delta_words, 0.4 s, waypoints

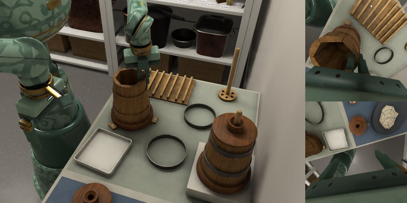R -249 543 481, -1 100 0, -38 0 -93, 110. L -31 638 778, 5 100 0, 99 -5 13, 11. Base. Camera 796, 0 69 72, 100 0 0

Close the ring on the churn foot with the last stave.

R right 0 L up 1 tipaway 0 open 40 B500500500
